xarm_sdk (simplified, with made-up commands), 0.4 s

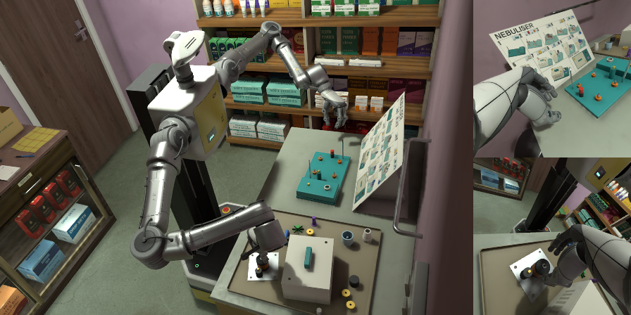R 436 -401 88, 0 0 -100, -68 73 0, 51, tips 13 17 134, 26 84 136, 7 85 135, -11 44 71. L 529 299 108, -1 -38 -93, -94 31 -11, 32, tips 15 -27 134, 25 -74 136, 7 -75 135, -11 -43 71. Base. Camera 832 -1061 1168, -39 65 -65, 91 37 -18
right.set_servo_cartesian([436.4, -400.9, 88.3, 180.0, 0.1, -136.9])
right.set_gripper_position(421)
right.move_thumb(13.1, 17.1, 133.9)
right.move_index(25.8, 84.4, 135.9)
right.move_middle(6.5, 85.1, 135.4)
right.move_ring(-10.6, 43.8, 71.2)
left.set_servo_cartesian([529.2, 299.2, 108.4, -173.0, -21.0, -110.9])
left.set_gripper_position(261)
left.move_thumb(14.6, -26.6, 134.4)
left.move_index(25.4, -74.4, 135.7)
left.move_middle(6.9, -74.8, 135.3)
left.move_ring(-10.8, -43.5, 71.0)
base.move(0.0, 0.0, 0.0)

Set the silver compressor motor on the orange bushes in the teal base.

right.set_servo_cartesian([437.1, -399.5, 64.2, 179.9, 0.0, -137.0])
right.set_gripper_position(418)
right.move_thumb(13.0, 17.7, 133.9)
right.move_index(25.8, 83.0, 135.8)
right.move_middle(6.5, 84.1, 135.4)
right.move_ring(-10.5, 43.8, 71.2)
left.set_servo_cartesian([529.2, 299.3, 108.3, -173.0, -21.1, -110.9])
left.set_gripper_position(258)
left.move_thumb(14.9, -27.2, 133.9)
left.move_index(26.2, -74.5, 135.4)
left.move_middle(6.9, -75.1, 134.8)
